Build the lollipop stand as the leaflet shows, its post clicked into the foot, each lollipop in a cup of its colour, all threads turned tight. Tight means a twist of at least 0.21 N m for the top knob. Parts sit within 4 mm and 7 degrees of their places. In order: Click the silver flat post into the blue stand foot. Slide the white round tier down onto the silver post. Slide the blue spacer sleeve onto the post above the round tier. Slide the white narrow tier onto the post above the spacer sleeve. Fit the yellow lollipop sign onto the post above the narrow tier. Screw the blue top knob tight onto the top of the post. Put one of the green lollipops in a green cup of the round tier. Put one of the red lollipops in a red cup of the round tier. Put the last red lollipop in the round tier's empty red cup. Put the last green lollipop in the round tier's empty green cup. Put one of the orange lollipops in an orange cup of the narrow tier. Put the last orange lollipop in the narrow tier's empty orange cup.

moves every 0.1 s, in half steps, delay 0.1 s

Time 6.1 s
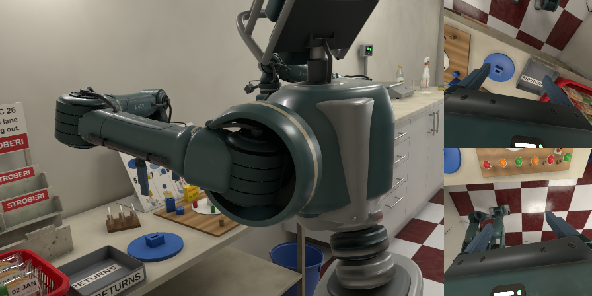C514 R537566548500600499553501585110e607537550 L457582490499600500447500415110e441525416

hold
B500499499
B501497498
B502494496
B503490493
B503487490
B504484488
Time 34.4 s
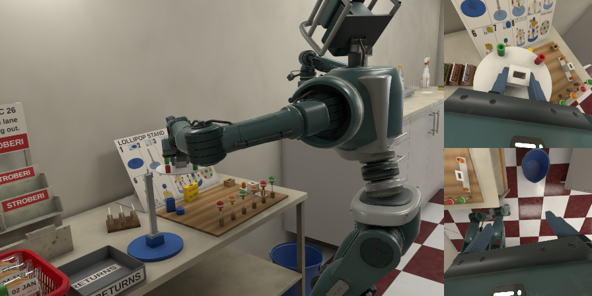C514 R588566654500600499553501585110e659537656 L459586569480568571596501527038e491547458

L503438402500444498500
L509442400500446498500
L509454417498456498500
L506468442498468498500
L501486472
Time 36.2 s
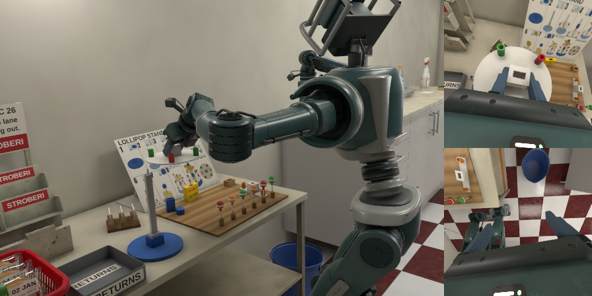C514 R588566654500600499553501585110e659537656 L457572540451568554574500567038e503542439

L433502430502498502500
L437502435
L453512450
L473522471
L489530489
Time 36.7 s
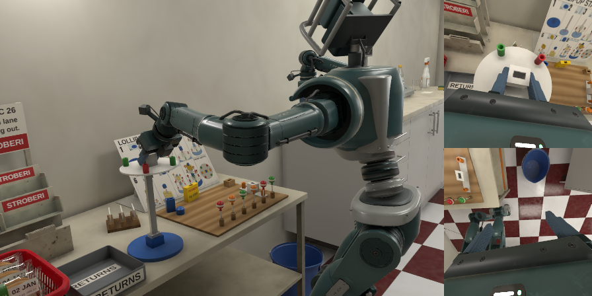C514 R588566654500600499553501585110e659537656 L441575523450567554573500568038e511541432

L496532498
L500528500
L502520500
L502510500
L500502500
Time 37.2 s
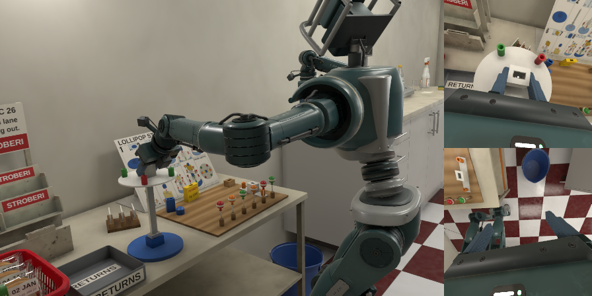C514 R588566654500600499553501585110e659537656 L441581523450567554573500568038e511542432

hold
hold
L500518500
L500542500
L500568500
L500584500
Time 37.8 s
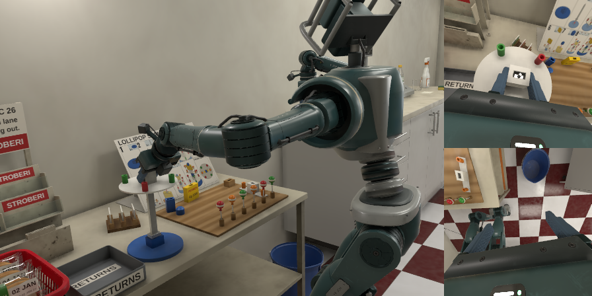C514 R588566654500600499553501585110e659537656 L440588523450567554573500568038e511543432

L500592500500498500500e485510512
L500594498
L498590500
L498590498
L498576498
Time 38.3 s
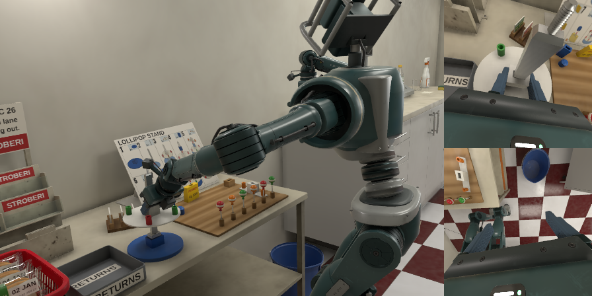C514 R588566654500600499553501585110e659537656 L440616523449567554573500568038e506548436

L500560498
L498536498
L498518500
hold
hold
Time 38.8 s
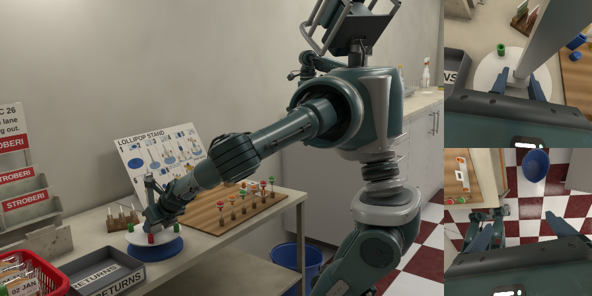C514 R588566654500600499553501585110e659537656 L440625523449567554573500568038e505552439

L498502500500500498514
hold
hold
hold
hold
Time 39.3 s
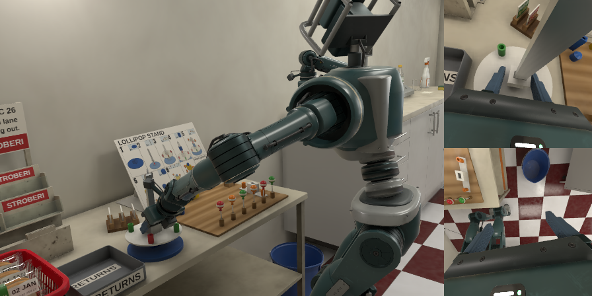C514 R588566654500600499553501585110e659537656 L440625523450568554573500568052e505552439

hold
L511486489
L521470476
L532456463
L541448458
L546448471498502500500
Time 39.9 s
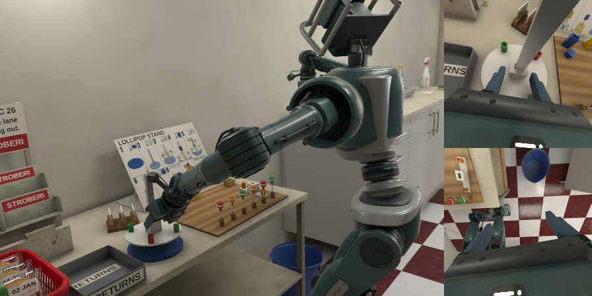C514 R588566654500600499553501585110e659537656 L446618517450568554573500568052e510548433

L547460497498506500500
L547486546496510496500
L546508590493514493500
L544518614491518493500
L539520617491518493500e431534573
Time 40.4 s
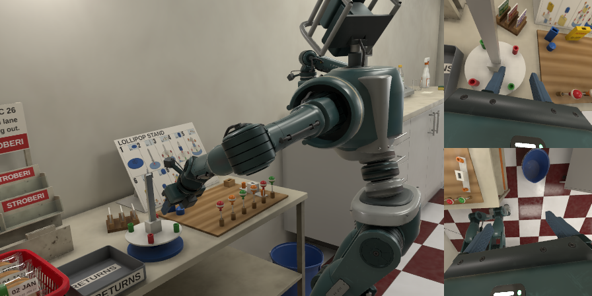C514 R588566654500600499553501585110e659537656 L458613528457571555579500562052e512546431

L523518613491518493500e432526583
L504516611491518495500e435522595
L484520609491518495500e442522604
L464520609491518495500e449516611
L448518607492516495500e456506620
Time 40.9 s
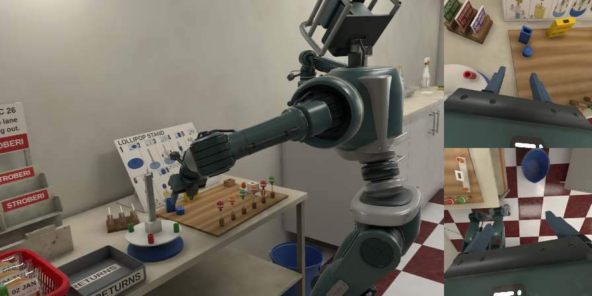C514 R588566654500600499553500585110e659537656 L459618559471579554588500547052e493554456

L442516602492516497500e468508619
L453512581492514499500
L465508556494510499500
L481504528
L493502507
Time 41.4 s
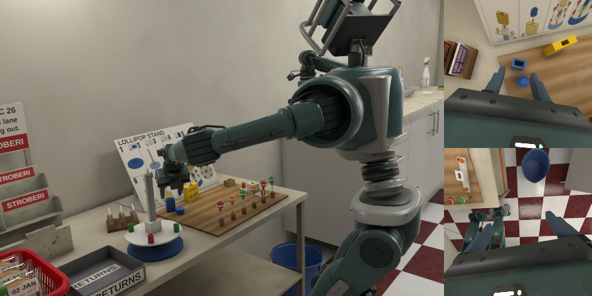C514 R588566654500600499553500585110e659537656 L447621581480583552593500536052e486556484

hold
hold
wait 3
L498500498
hold
hold
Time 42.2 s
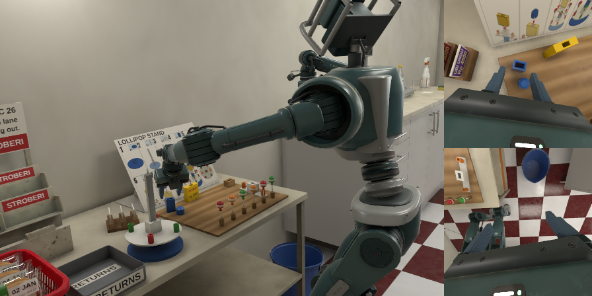C514 R588566654500600499553501585110e659537656 L447622581479583552593501536052e486557486

hold
L499518510500502498496
L496534520
L495544528
L493544529
L493536523
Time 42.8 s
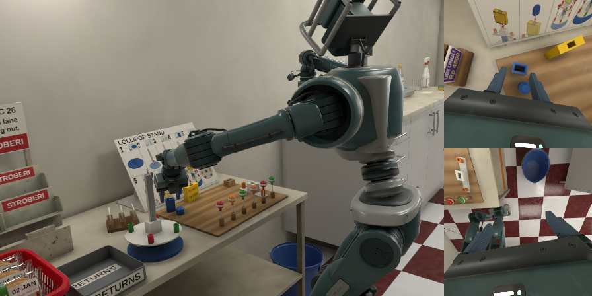C514 R588566654500600499553501585110e659537656 L446628584481583552594499535048e487560491

L494524515
L497510508
hold
hold
L500500498500500500477
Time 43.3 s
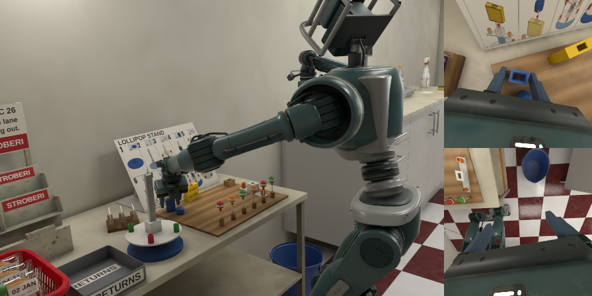C514 R588566654500600499553501585110e659537656 L445634588481583552594500535048e488564496

hold
hold
hold
hold
hold
L496472483500498500500
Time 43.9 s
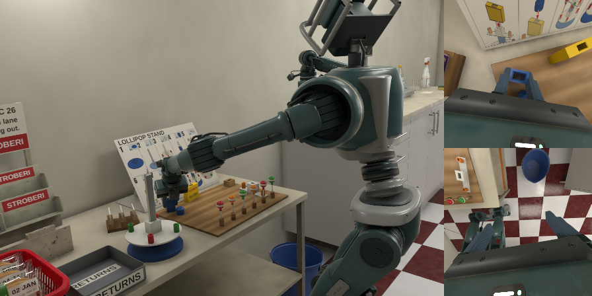C514 R588566654500600499553501585110e659537656 L445634588481583552594500535032e488564496

L494442463500494500500
L491420439500488500500
L489412418500486500500
L486406410500484498500
L486406408500484498500e510450411
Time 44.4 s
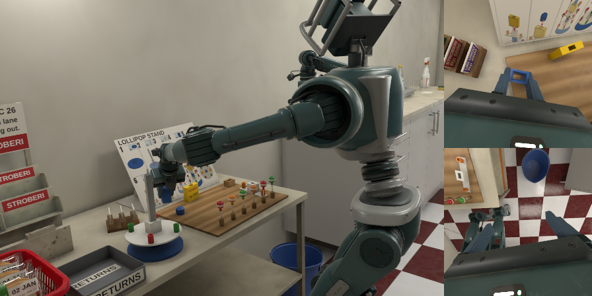C514 R588566654500600499553501585110e659537656 L443618575476583551590500543032e486555481

L486406408498484500500e515452419
L486406408498482500500e521456424
L486406408500482498500e526462426
L486406408500484498500
L484406408500484500500
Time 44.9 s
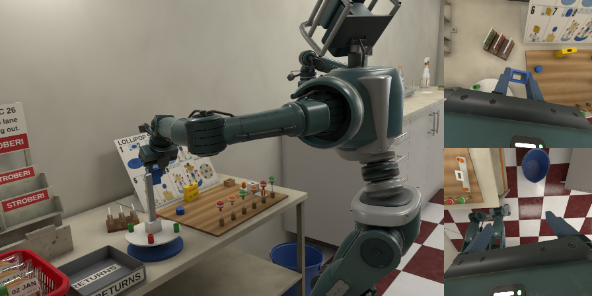C514 R588566654500600499553501585110e659537656 L440592550468583546582500557032e491543458

L486410410500484500500
L488424426500486500500
L492446447498490500500
L495474473
L497490492500498500500
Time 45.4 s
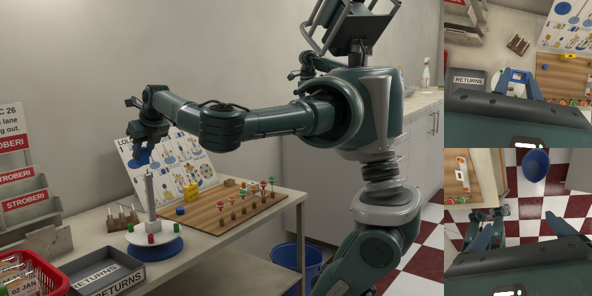C514 R588566654500600499553501585110e659537656 L437570528463583542574499567032e499538445

hold
L500500502
hold
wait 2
L500500502
hold
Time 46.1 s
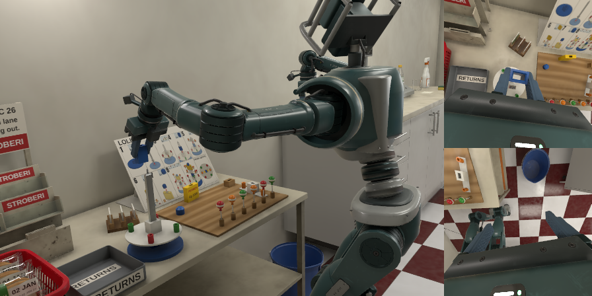C514 R588566654500600499553501585110e659537656 L437569528462583541573499568032e499537444

hold
hold
L507502493
L514506485
L521510476
L521514472498500502500
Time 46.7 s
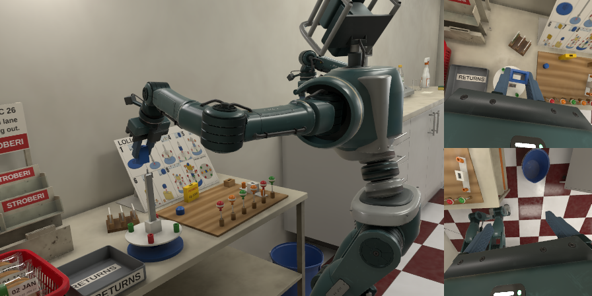C514 R588566654500600499553501585110e659537656 L438570526462583541573500568032e500538443

L514522481
L507528493
L500532498
L500530500
L500522500
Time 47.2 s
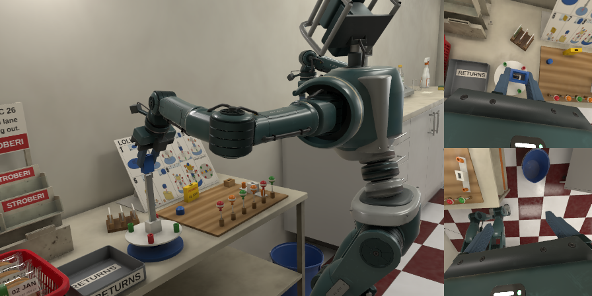C514 R588566654500600499553501585110e659537656 L441576522462583540573501568032e504539438

L500516500
L500508500
hold
L500500500
hold
L500504500
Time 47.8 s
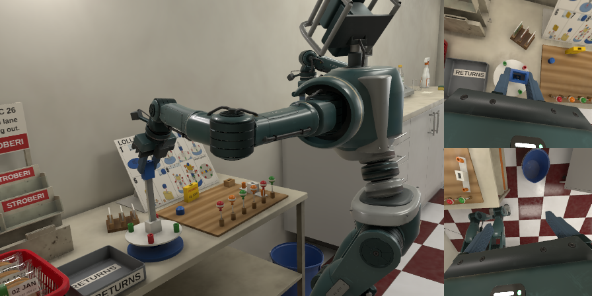C514 R588566654500600499553501585110e659537656 L441580522461583540573501568032e504540438

L500520500
L500540500
L500566500
L498584498
L498592500e496510504
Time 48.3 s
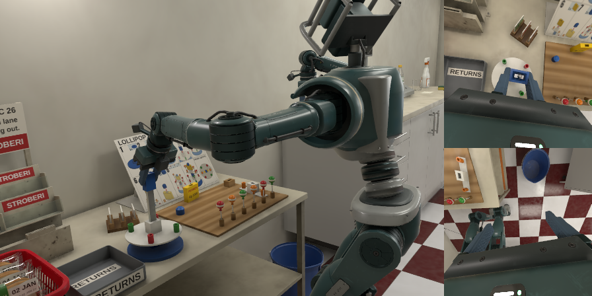C514 R588566654500600499553501585110e659537656 L441591522462583540573501568032e504542438

L500592500
L500576500
L500560498
L500538498
L500518500
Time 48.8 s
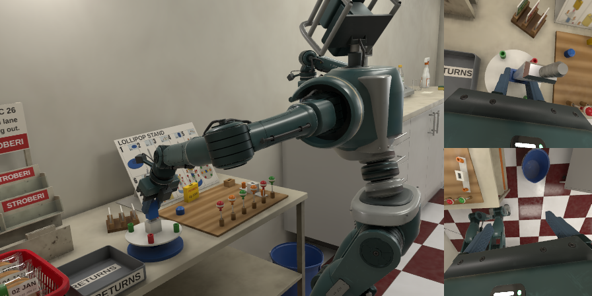C514 R588566654500600499553501585110e659537656 L441612522462583541574501568032e503546440

L500506500
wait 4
L500500498
hold
hold
L500500498500500500515
hold
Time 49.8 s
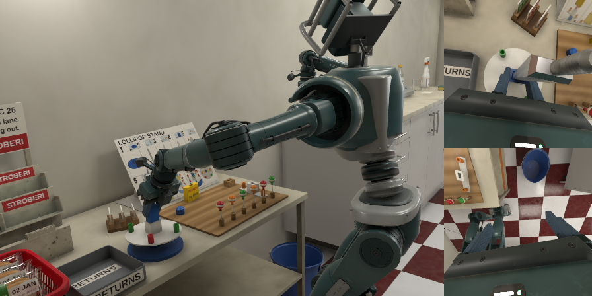C514 R588566654500600499553501585110e659537656 L441613522462583541574501568035e503546440

hold
hold
hold
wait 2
L505484494500500500508
L514468485
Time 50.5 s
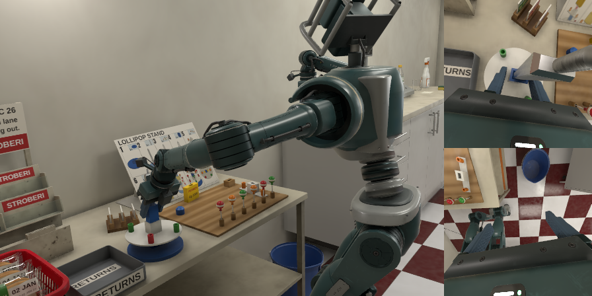C514 R588566654500600499553501585110e659537656 L441613522462583541574501568048e503546440

L523448474
L530438469
L537438478500504498500
L541450495500510498500
L548478536500524500500
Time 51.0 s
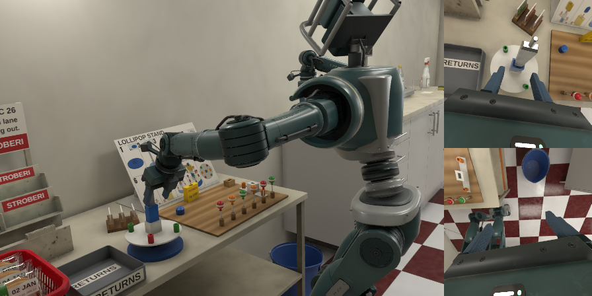C514 R588566654500600499553501585110e659537656 L448599516462583541574501567055e510542432

L560508575500536500500
L565524598498542498500
L567526602498544498500e448506554
L569528602500546500500
L567526602500546500500
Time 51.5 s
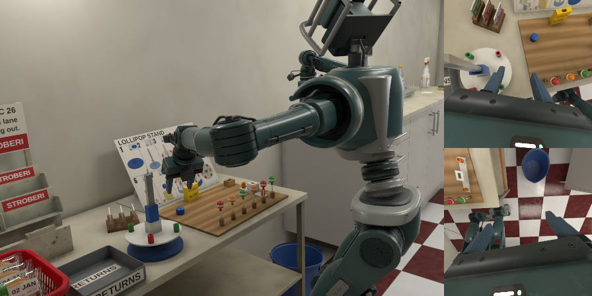C514 R588566654500600499553500585110e659537656 L464600536478584550592500540055e503543439

L569528602500546498500
L567526600500546500500
L567526600500546500500e458514590
L567526598500544500500
L567526598500544500500
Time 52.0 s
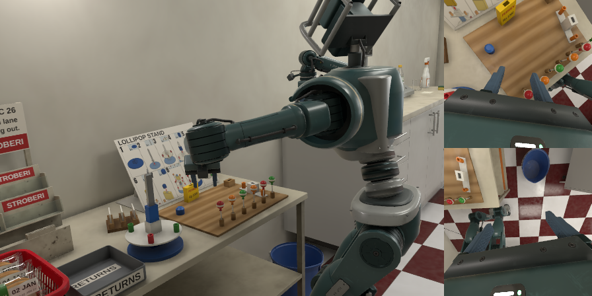C514 R588566654500600499553500585110e659537656 L482608564502584554600500496055e490548461

L567526598500546500500
L567526598500546500500
L566526596500544500500
L566526596500544500500e509522618
L567526598500546500500
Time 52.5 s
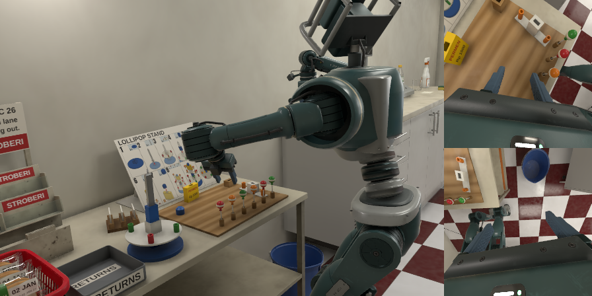C514 R588566654500600499553500585110e659537656 L501616591524585548589500455055e485555492

L565526598500546500500
L562524592502544500500
L552520574502536502500
L534514552502524502500
L517508526
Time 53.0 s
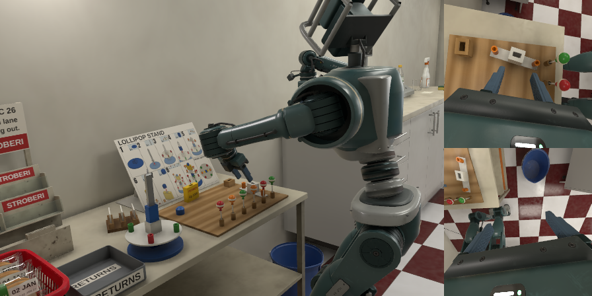C514 R588566654500600499553500585110e659537656 L518622617541585533563499423055e495562525

L505502507500502500500
L498500500
hold
L500502502
L505516507
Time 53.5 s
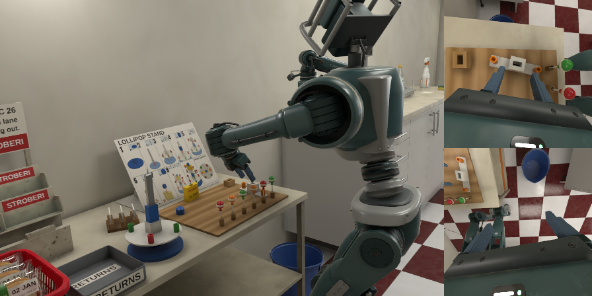C514 R588566654500600499553501585110e659537656 L520623620543585531559500420055e498563529

L513532513
L520544518502502502500
L522548521
L518540516
L513528510
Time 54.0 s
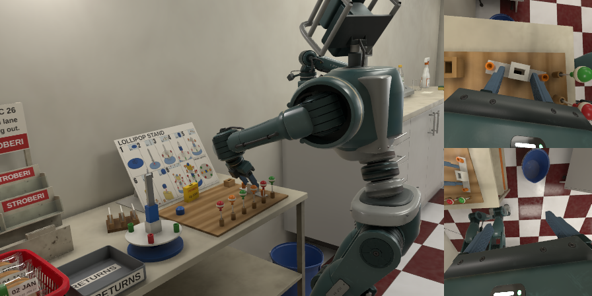C514 R588566654500600499553501585110e659537656 L524633624542585531559501419055e503568534

L508514505
hold
hold
hold
L498498500500500500477
hold
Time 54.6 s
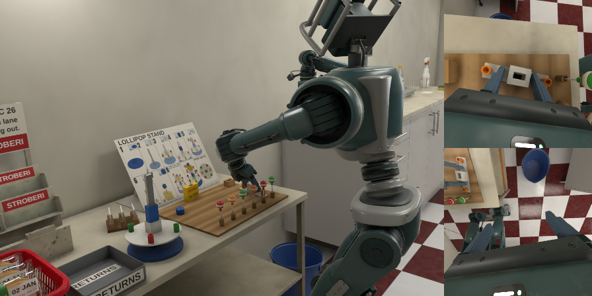C514 R588566654500600499553501585110e659537656 L525636625542585532559501419055e506570536

hold
hold
hold
hold
L500500500500500500493
L500500500500500500504
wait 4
L485480492500492500500
L466460480500484500500
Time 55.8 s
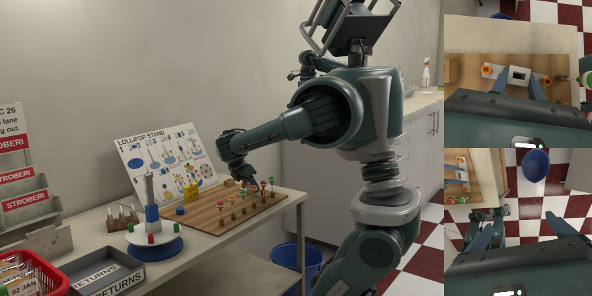C514 R588566654500600499553501585110e659537656 L525636625542585531559501419038e505569536

L438448465500472498500
L415444452500460498500
L405442447498456500500
L406444445498456500500
L406444445500456500500
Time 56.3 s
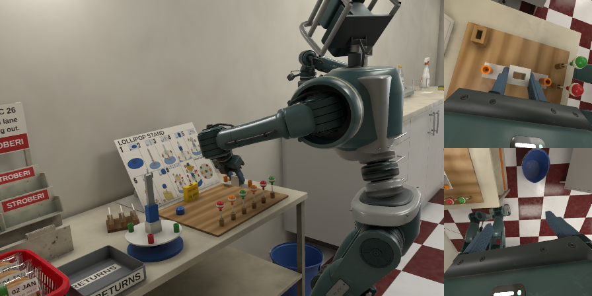C514 R588566654500600499553501585110e659537656 L507622615531585543580501440038e492561518

L404444445500456500500
L406444443500456500500e478452429
L410446442500456500500
L417444434498456500500
L426444425498456500500
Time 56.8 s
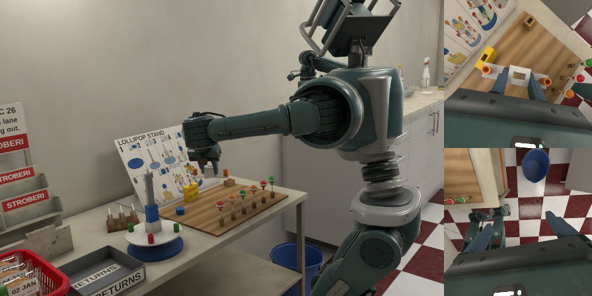C514 R588566654500600499553501585110e659537656 L481606599510585552598501479038e485549496

L433444416500456500500
L442446409500456500500
L448444404500456500500
L453444402498456500500
L453444400498456498500
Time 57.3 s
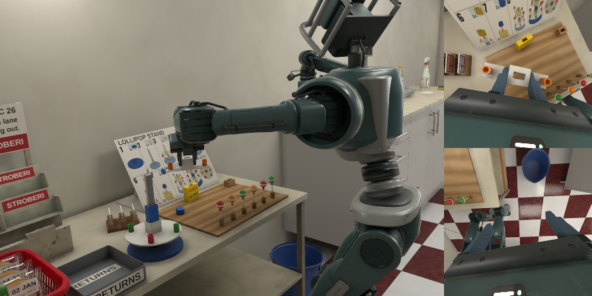C514 R588566654500600499553501585110e658537656 L463589572486584552597501525038e487538468

L453444400500456500500
L453444400500456500500e529478435
L454446404498458500500e528480445
L463458421498466500500e523488460
L474470445500476500500
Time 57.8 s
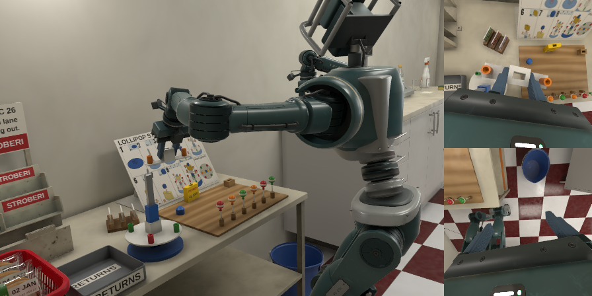C514 R588566654500600499553501585110e659537656 L451575547468585543581501559038e494534453

L487484472500488500500
hold
hold
hold
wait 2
L492502481
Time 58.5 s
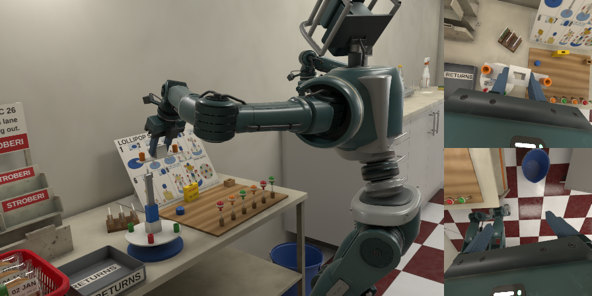C514 R588566654500600499553501585110e659537656 L448571539463585539573501568038e496533449

L484504460
L475506437500500502500
L470508424
L476516441
L486524466500498500500
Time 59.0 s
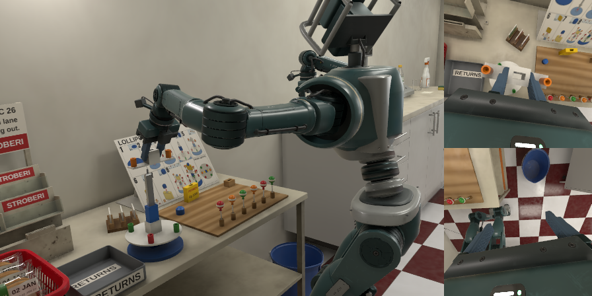C514 R588566654500600499553501585110e659537656 L443573527463584539573501568038e502536442

L493532487
L498534496
L500528500
L502520500
hold
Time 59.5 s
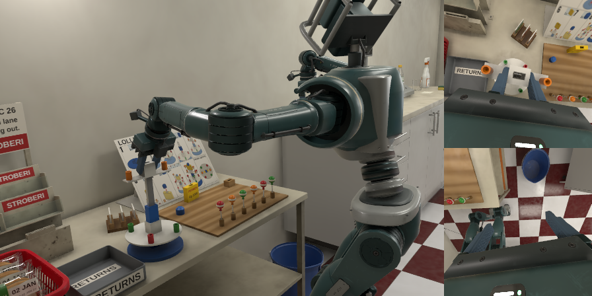C514 R588566654500600499553501585110e659537656 L441581522463584538573501568038e504538439

L500502500
hold
hold
L500518500
L500540500
L500562500
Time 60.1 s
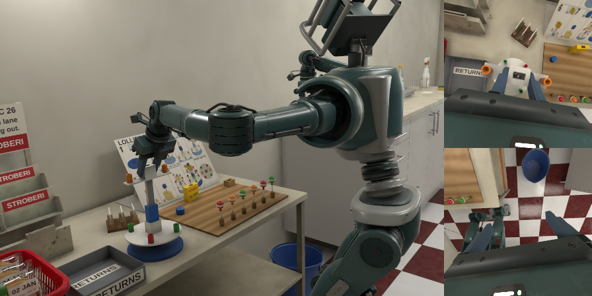C514 R588566654500600499553501585110e659537656 L441583522463585538573501568038e504539439

L500576500502500500500
L500572500
L500554500
L500532500
L500514500
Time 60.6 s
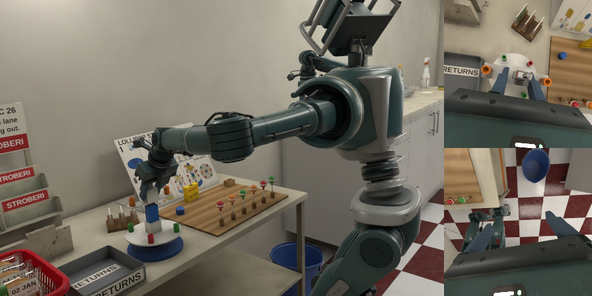C514 R588566654500600499553501585110e659537656 L441601522462584539573501568038e503542439

L500504500
hold
hold
L500502500500500500515
Le498494500
hold
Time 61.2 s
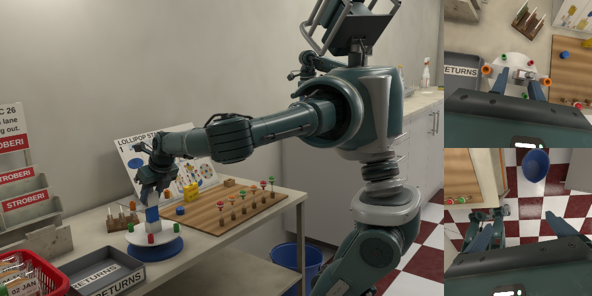C514 R588566654500600499553501585110e659537656 L441603522462584539573501568041e503542440

L498498500
hold
hold
hold
L507484493
L516464484
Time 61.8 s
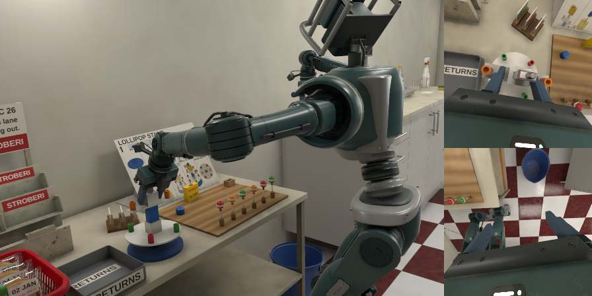C514 R588566654500600499553501585110e659537656 L441603522462584539573501568053e503542440

L525444475
L529434471
L530438481498500500500
L530456503498498498500
L526490551496496496500
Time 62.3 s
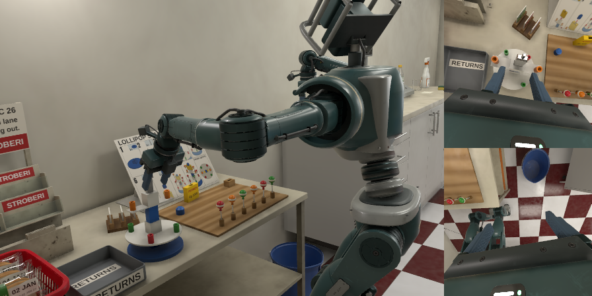C514 R588566654500600499553501585110e659537656 L448588516462584538573501568053e510540433

L522522593494494495500
L520538613494492495500e428492588
L521544615495492493500e431494597
L517550621495494491500e433500615
L519542615497494494500e447506617
